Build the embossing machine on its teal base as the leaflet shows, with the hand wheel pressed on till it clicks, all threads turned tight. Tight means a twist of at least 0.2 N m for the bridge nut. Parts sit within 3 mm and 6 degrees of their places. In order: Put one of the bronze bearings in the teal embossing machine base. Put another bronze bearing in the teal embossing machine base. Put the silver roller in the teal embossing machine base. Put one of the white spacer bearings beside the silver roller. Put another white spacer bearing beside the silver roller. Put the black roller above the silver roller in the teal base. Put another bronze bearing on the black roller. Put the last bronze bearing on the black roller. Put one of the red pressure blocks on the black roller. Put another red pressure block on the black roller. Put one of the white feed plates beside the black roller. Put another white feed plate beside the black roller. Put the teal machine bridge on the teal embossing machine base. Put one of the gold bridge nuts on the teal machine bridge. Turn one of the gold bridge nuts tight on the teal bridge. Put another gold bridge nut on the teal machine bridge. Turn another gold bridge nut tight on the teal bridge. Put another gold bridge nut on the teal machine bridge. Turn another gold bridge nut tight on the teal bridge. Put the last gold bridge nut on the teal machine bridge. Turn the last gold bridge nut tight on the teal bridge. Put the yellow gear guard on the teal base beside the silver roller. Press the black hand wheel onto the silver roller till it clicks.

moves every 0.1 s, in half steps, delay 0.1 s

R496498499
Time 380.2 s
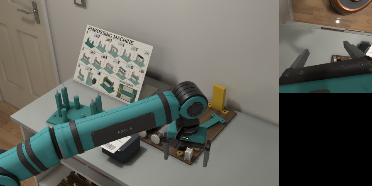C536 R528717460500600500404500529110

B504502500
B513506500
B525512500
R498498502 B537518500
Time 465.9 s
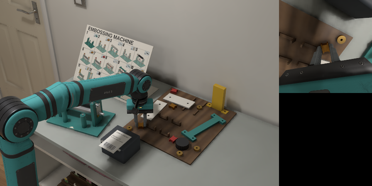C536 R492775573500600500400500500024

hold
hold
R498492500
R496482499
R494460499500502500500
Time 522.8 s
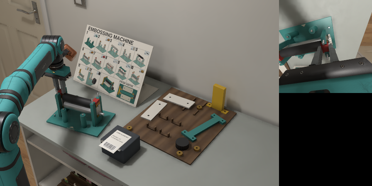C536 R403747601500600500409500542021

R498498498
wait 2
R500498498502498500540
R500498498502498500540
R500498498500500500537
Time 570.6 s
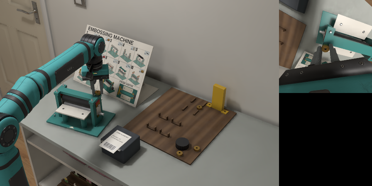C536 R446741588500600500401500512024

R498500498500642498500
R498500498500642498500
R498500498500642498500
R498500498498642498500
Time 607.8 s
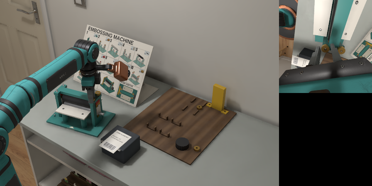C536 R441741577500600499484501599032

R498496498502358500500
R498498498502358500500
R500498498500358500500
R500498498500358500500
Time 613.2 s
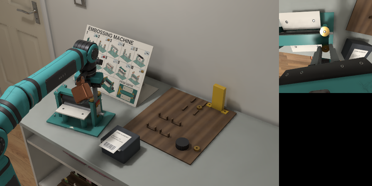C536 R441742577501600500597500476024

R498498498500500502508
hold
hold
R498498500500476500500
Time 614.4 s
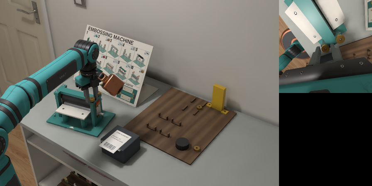C536 R441742577500600499559500581032

R500498498502358500500
R498498498500358500500
R498498498500358500500
R498498500500358500500
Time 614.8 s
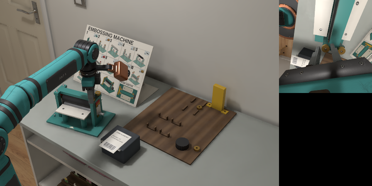C536 R441742577500600500492500600032

R498498498502358500500
R500498498502358500500
R500498498502358500500
R500498498500358500500
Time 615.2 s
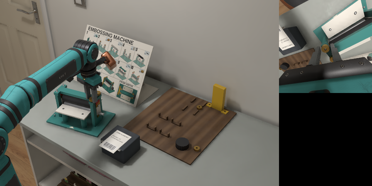C536 R441742577500600499422501563032

R498498498500358502500
R498498498500358502500
R500498498500358502500
R500498500500358502500
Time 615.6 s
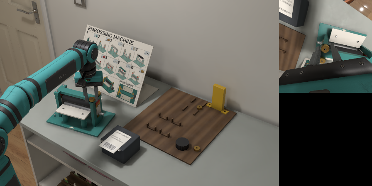C536 R441742577501600500403501477032

R500498500500358500500
R498498500500358500500
R498498498500358500500
R498498498500376502500
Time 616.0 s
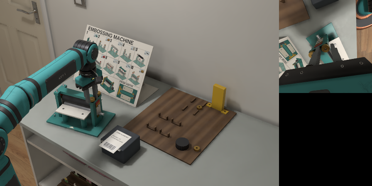C536 R441742577501600500450501414032

R500498498498416502500
hold
hold
R498498498500498500500
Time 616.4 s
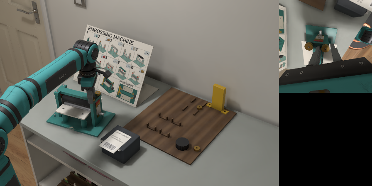C536 R441742577500600500494500400032

hold
R498498498500500500468
hold
R498498498500500500500
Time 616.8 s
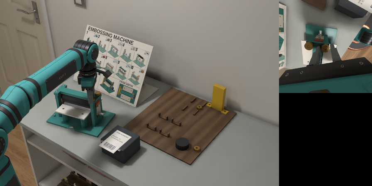C536 R441742577500600500494500400024

hold
R498498498500504500500
R498498498500536500500
R498498498500580500500
R498498498500618500500
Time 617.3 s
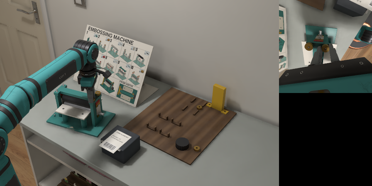C536 R441742577500600500478500403024

R498498498500636498500
R498498498500640498500
R498498498500642498500
R498498498502642500500
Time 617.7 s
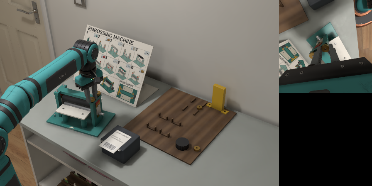C536 R441742577500600499421500438024

R498498498502642498500
R498498498502642498500
R498498498500642498500
R498498498500642498500
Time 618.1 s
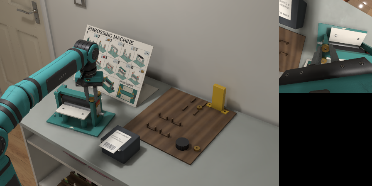C536 R441742577500600500401500514024

R498498498500642498500
R498498498500642498500
R498498498500642500500
R498498498498642500500
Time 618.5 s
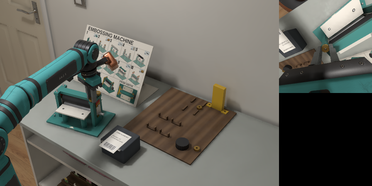C536 R441742577500600500442500581024

R498498498498642500500
R498498498498642500500
R498498498498642500500
R498498498498642500500
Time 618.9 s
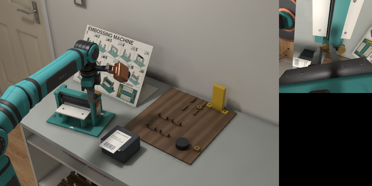C536 R441742577500600500529500596024

R498498498498642500500
R498498498498642500500
R498498498500642500500
R498498498500642500500
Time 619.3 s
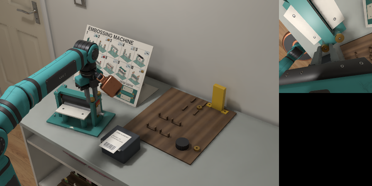C536 R441742577500600500589500545024

R498498498500642500500
R498498500500614500500
R498498500500570500500
hold
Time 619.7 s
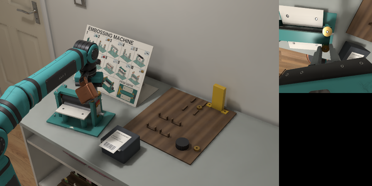C536 R441742577500600500599500483024

hold
hold
hold
R498498498500500500510
R498498498500500500509
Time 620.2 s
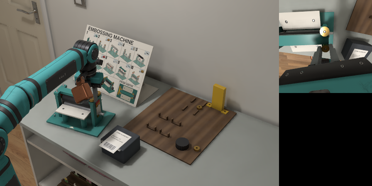C536 R441742577500600500597500476024

hold
hold
R498498498500490500500
R500498500500450500500
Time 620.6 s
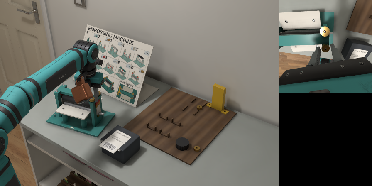C536 R441742577500600500597500477033

R500498500500406500500
R500498498500372502500
R498498498500358500500
R498498498500354500500
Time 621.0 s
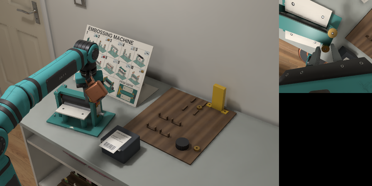C536 R441742577500600500596500527033

R498496498502354500500
R498496498500354500500
R498498498500354500500
R498498498500354500500
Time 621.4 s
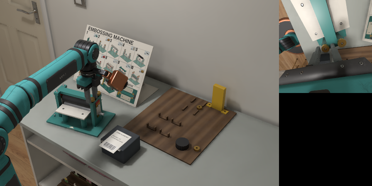C536 R441742577500600499536501593033

R498498498502354500500
R498498498502356500500
R498498498502356500500
R500498498502354500500
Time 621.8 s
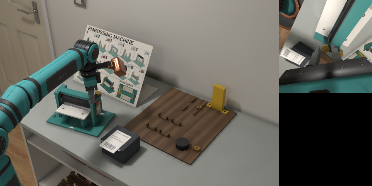C536 R441742577500600499465501594033

R500498498502354500500
R500498498500354500500
R498498498500354500500
R498498498500354500500
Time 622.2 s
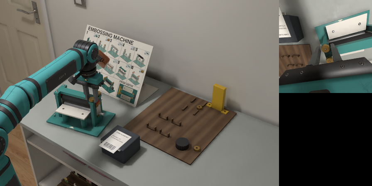C536 R441742577501600500404501527033

R500498498500354502500
R500498498500354502500
R500498500500354502500
R498498500500354502500
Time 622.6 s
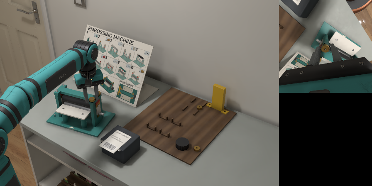C536 R441742577501600500415501447033

R498498498500356502500
R498498498500356500500
R500498498500354500500
R500498498500358500500
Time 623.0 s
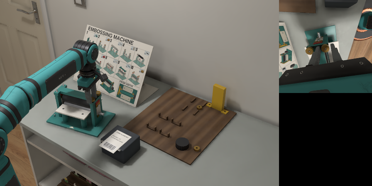C536 R441742577501600501481501402033

R500498500498396500500
R498498500498442500500
R498498500498478500500
R498498498
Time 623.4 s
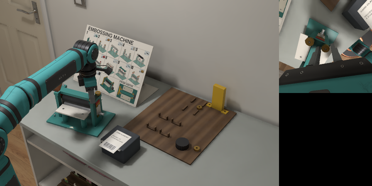C536 R441742577500600500527500404033

hold
hold
R498498498500500500468
hold
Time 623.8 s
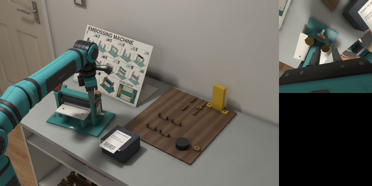C536 R441742577500600500527500404024

hold
hold
R498498498500522500500
R498498498500564500500
R498498498500606500500
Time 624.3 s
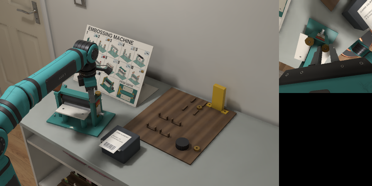C536 R441742577500600500516500401024

R498498498500632500500
R498498498500642500500
R498498498502646500500
R498498498502646500500
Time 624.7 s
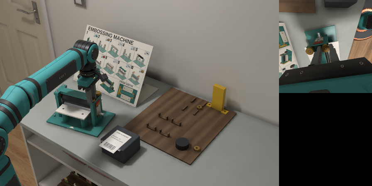C536 R441742577500600500443500418024

R498498498500646498500
R498498498500646498500
R498498498500646498500
R498498498500646498500
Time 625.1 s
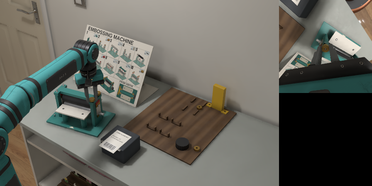C536 R441742577500600499403500477024

R498498498500646498500
R498498498500646498500
R498498498500646498500
R498498498500646498500
